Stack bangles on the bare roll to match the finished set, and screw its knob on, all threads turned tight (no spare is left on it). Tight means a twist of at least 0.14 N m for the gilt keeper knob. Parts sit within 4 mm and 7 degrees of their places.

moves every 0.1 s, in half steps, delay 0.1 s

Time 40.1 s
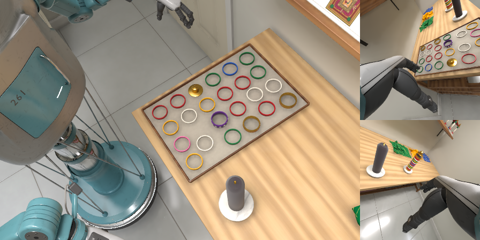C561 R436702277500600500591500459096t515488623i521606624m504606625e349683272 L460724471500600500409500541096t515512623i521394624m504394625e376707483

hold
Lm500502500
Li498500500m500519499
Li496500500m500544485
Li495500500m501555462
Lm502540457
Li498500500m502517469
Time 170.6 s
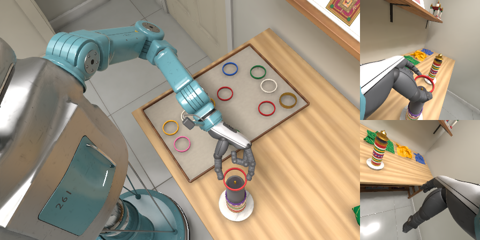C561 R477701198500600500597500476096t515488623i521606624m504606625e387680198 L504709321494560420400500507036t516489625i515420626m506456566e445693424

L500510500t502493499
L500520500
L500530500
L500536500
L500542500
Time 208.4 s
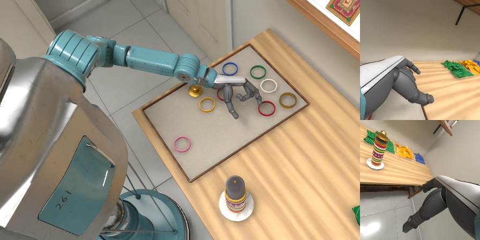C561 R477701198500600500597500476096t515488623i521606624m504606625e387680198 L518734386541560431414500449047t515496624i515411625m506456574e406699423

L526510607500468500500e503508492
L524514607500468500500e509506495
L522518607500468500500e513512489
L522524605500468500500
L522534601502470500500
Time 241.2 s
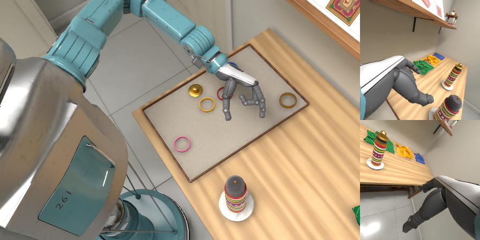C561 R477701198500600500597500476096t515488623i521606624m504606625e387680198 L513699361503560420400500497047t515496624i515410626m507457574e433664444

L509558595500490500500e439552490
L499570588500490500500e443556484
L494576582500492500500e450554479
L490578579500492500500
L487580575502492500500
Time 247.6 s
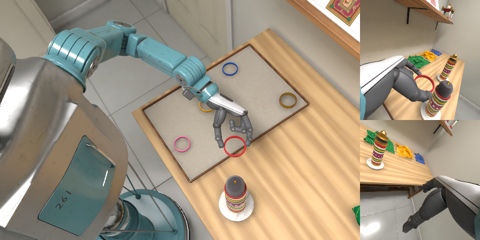C561 R477701198500600500597500476096t515488623i521606624m504606625e387680198 L505712343500560420400500500035t517487624i516419625m507456566e424694430

L493476405
L494488421
L495502445
L497512468
L497512486
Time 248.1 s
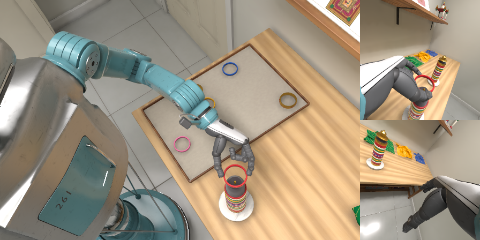C561 R477701198500600500597500476096t515488623i521606624m504606625e387680198 L503708322500560420400500500035t517487624i516419625m507456566e432707412

hold
hold
hold
L500510502
L500520502
L500530502
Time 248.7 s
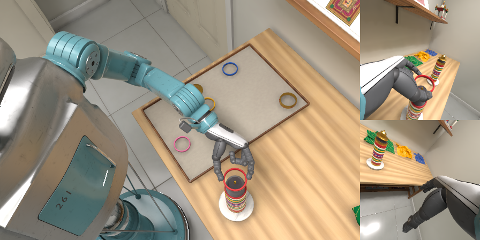C561 R477701198500600500597500476096t515488623i521606624m504606625e387680198 L503710322500560420400500500035t517487624i516419625m507456566e432708410

L500536502
L500542500
L500546500
L500544500
L500538500
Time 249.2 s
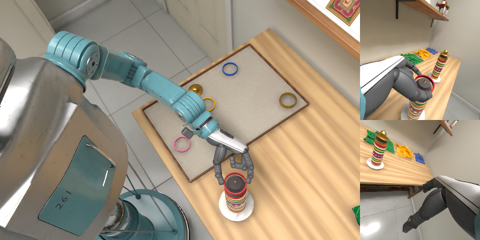C561 R477701198500600500597500476096t515488623i521606624m504606625e387680198 L503720322500560420400500500035t517487624i516419625m507456566e428709410

L500530500
L500520500
hold
hold
hold
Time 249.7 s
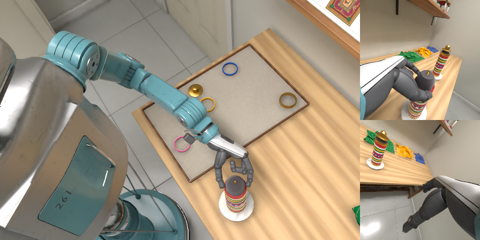C561 R477701198500600500597500476096t515488623i521606624m504606625e387680198 L503727322500560420400500500035t517487624i516419625m507456566e426709410

Lt501497500i500503500
Lt500499500i500501500
Lt500501500i500499500
Lt500502500i500498500
Lt500502500i500498500
Lt500503500i500497500
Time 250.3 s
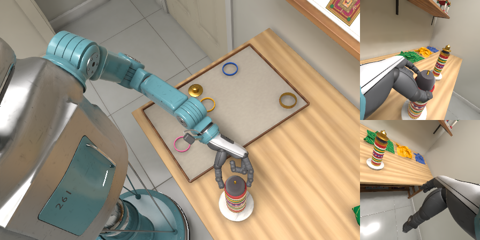C561 R477701198500600500597500476096t515488623i521606624m504606625e387680198 L503727322500560420400500500037t517489624i515417626m507456566e426709410

Lt499505500i500496500m500501503
Lm500501505
Lm500500506
Lt499501500m500500505
L501500508
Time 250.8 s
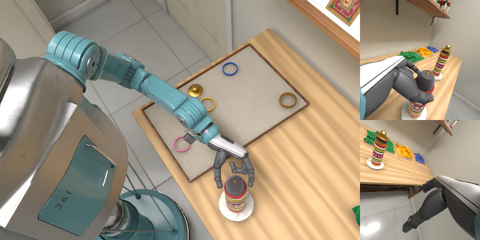C561 R477701198500600500597500476096t515488623i521606624m504606625e387680198 L503727322500560420400500500044t516494625i515413626m507457570e426709410

L502498520m500500502
L508498539500496500500
L518500558500490500500
L531506575500484500500
L544512589500478500500
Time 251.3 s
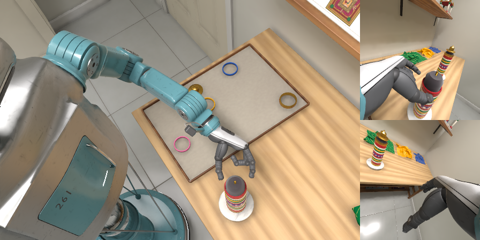C561 R477701198500600500597500476096t515488623i521606624m504606625e387680198 L505726329503560420400500497045t515494625i515413626m507456574e425706415

L553516596500474500500
L557516596500472500500
L557516594500470500500
L557518594500470500500
L559518594500470500500
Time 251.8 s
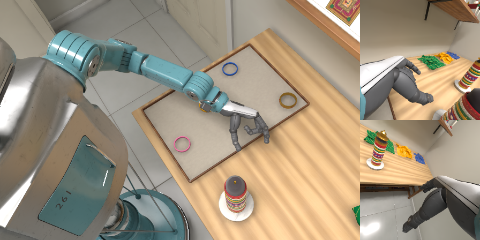C561 R477701198500600500597500476096t515488623i521606624m504606625e387680198 L519730354520560423403500474045t515494625i515413626m507456574e422703420

L559518594500470500500
L559520592500470500500
L557520592502470500500e517508488
L555524592502470500500e519508486
L555530592500470500500e524512480
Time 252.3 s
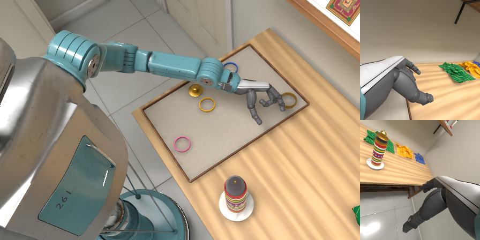C561 R477701198500600500597500476096t515488623i521606624m504606625e387680198 L535735379540560431413499450045t515494625i515413626m507456574e424704419

L553538590500468500500e529514473
L550546587502468500500e533516467
L546558579502470498500e538516460
L539576570500472500500e545516454
L529584551500476500500
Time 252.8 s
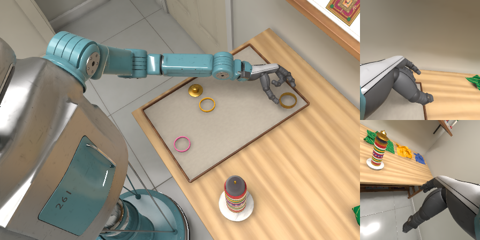C561 R477701198500600500597500476096t515488623i521606624m504606625e387680198 L549746403557560444430500428045t515494625i515413626m507456574e433706412

L517584532502482500500
L509570513502488500500
L504550504
L502532502502496500500
hold
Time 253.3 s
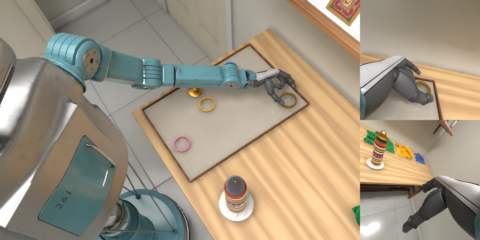C561 R477701198500600500597500476096t515488623i521606624m504606625e387680198 L554764411564560452441500420045t515494625i515413626m507456574e443708404

hold
hold
L500516498
L500532496
L500530498
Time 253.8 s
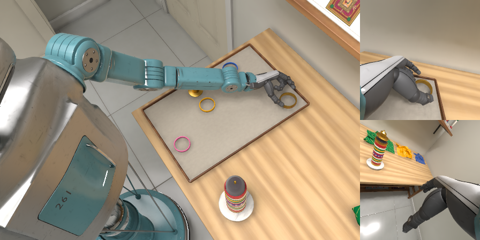C561 R477701198500600500597500476096t515488623i521606624m504606625e387680198 L554767411565560454442500419045t515494625i515413626m507456574e445708402

L500520500
hold
hold
L500500500
hold
hold
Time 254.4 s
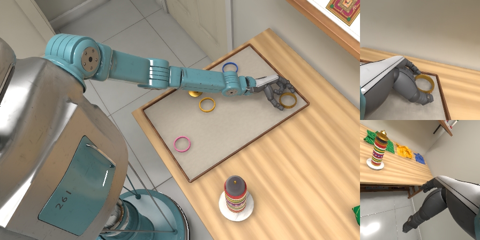C561 R477701198500600500597500476096t515488623i521606624m504606625e387680198 L554772411565560454442500419045t515494625i515413626m507456574e448706402

Lt500495500i500505500
Lt500490500i500511500
Lt500489500
Lt500497500i500503500
Lt500496500i500504500m500500497
hold
Lt500494499i500506499m500500497
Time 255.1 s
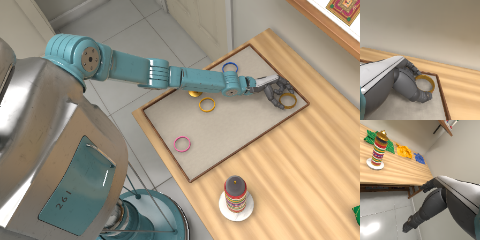C561 R477701198500600500597500476096t515488623i521606624m504606625e387680198 L554772411565560454442500419036t515489625i515419626m507456573e448706402

Lm500500497
hold
Lm500500497
hold
L500498500498500500500m500500497
L500490498
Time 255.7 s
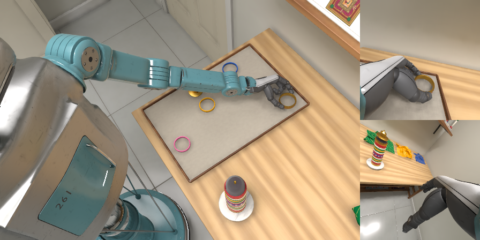C561 R477701198500600500597500476096t515488623i521606624m504606625e387680198 L554772411565560453442500419036t515489624i515419625m507456567e448706402

L500476498
L498456496
L497436494500502500500
L491416485500504500500
L488402475500506500500
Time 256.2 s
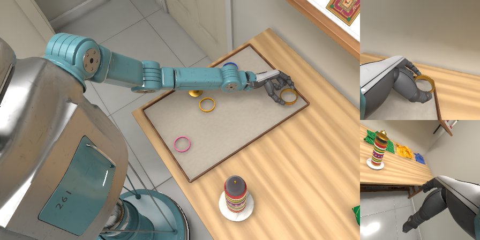C561 R477701198500600500597500476096t515488623i521606624m504606625e387680198 L553761410564560453441499419036t515489624i515419625m507456566e442709402

L484400462500510500500
L479404452500512498500e462502516
L474412439500516498500e466500517
L470420433500518500500
L467428426498520500500
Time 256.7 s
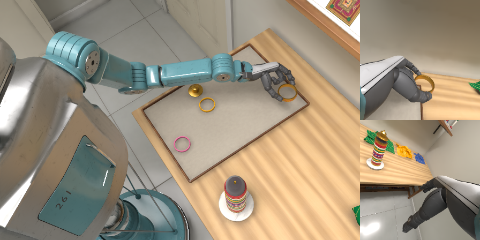C561 R477701198500600500597500476096t515488623i521606624m504606625e387680198 L547737398559561447433500426036t515489624i515419625m507456566e430711404

L463434422498520500500
L462442418500522498500
L460448416500522498500
L458454413498522500500
L454456413498522500500e491498505
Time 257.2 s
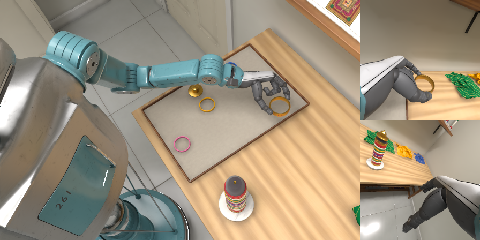C561 R477701198500600500597500476096t515488623i521606624m504606625e387680198 L537721376549560437421500439036t515489624i515419625m507456566e425712404

L452460413500524500500
L452464413500524500500
L451470411500522500500
L449472411498522500500
L446474412498522500500
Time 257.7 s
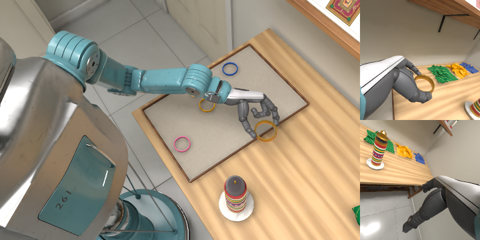C561 R477701198500600500597500476096t515488623i521606624m504606625e387680198 L524712352536560429410500456036t515489624i515419625m507456566e423713403

L446478412500522500500
L442482412500520500500
L442486414500520500500
L445494424500518500500e496506481
L454502439500518500500e495504489
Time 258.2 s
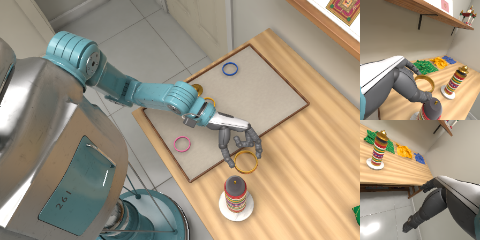C561 R477701198500600500597500476096t515488623i521606624m504606625e387680198 L509707329522560423404500473036t515489624i515419625m507456566e422715396

L468512461500514502500e494502495
L482516476498510502500
L493512489498506500500
hold
hold
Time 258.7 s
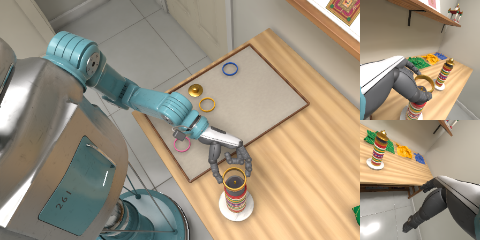C561 R477701198500600500597500476096t515488623i521606624m504606625e387680198 L503709321515560421402500482036t515489624i515419625m507456566e420716395

hold
L502510500
L504520500
L502528500
L500534500
